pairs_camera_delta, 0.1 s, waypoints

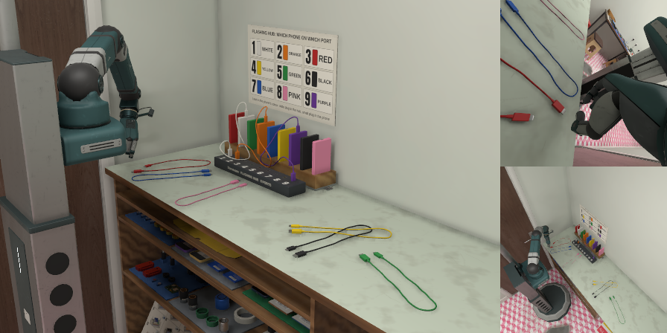R -434 -34 2235, -16 94 31, 22 35 -91, 10, tips 17 29 107, 17 66 108, 6 43 74. Base. Camera 732, -1 -95 -32

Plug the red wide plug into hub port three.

position x=+1 y=+17 z=+5 rotation rx=-3.0 ry=+5.5 rz=-2.1 grip=+1 thumb thumb_x=+0 thumb_y=+0 thumb_z=+0 index index_x=+0 index_y=-1 index_z=+0 middle middle_x=+0 middle_y=+0 middle_z=+0 | base forward=+0 left=+0 turn_left=+0.0
